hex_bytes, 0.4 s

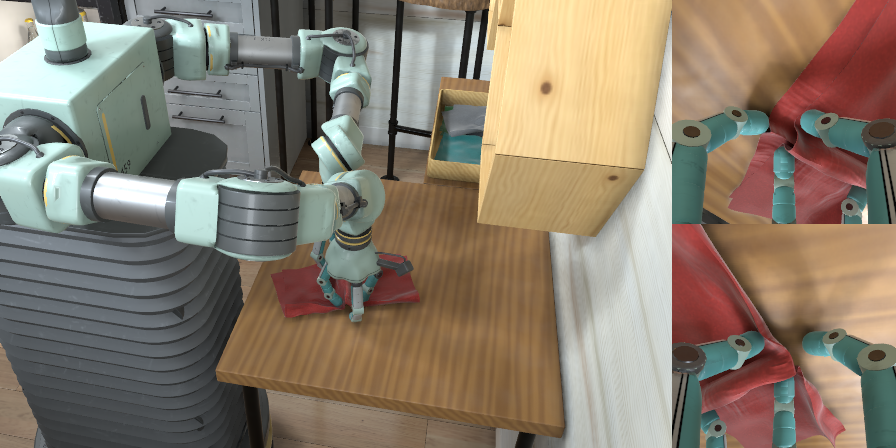R 29 832 835, 0 100 2, -78 1 -63, 35, tips 0 -26 146, 22 13 146, -22 13 145. L 6 833 953, 1 100 -1, 95 -1 -30, 29, tips 0 24 144, 19 -11 143, -19 -11 143. Base. Camera 846, 0 62 79, 100 0 0

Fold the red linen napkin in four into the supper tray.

7EB7E88048207ED800E6280083B7F67C17DF7F084E7DF7F27E68188027FB7E2800E108007C08057CE81C80682781C806800800800
